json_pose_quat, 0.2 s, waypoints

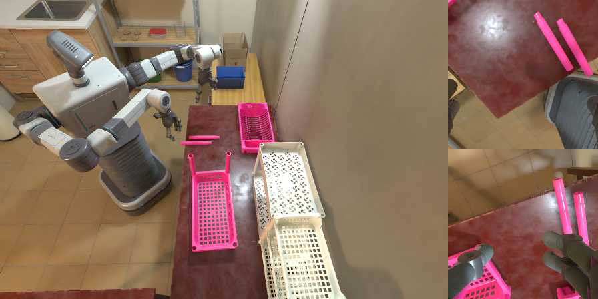R 433 221 238, 11 10 -99, -49 87 3, 50, tips 0 -40 146, 12 27 147, -12 27 147. L 365 510 293, -1 0 -100, 12 -99 0, 126, tips 0 75 145, 12 -74 147, -12 -74 147. Camera 1124 -161 1138, -39 44 -81, 72 69 3
{"right": {"position": [0.433, 0.221, 0.238], "rotation": [0.068, -0.253, 0.964, 0.035], "gripper": 0.050, "thumb": [0.000, -0.040, 0.146], "index": [0.012, 0.027, 0.147], "middle": [-0.012, 0.027, 0.147]}, "left": {"position": [0.365, 0.510, 0.293], "rotation": [0.000, -0.998, -0.060, 0.003], "gripper": 0.126, "thumb": [0.000, 0.075, 0.145], "index": [0.012, -0.074, 0.147], "middle": [-0.012, -0.074, 0.147]}}

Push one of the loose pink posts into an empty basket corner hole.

{"right": {"position": [0.392, 0.272, 0.159], "rotation": [0.095, -0.333, 0.937, 0.043], "gripper": 0.024, "thumb": [0.000, -0.019, 0.142], "index": [0.012, 0.014, 0.144], "middle": [-0.012, 0.014, 0.144]}, "left": {"position": [0.365, 0.509, 0.293]}}
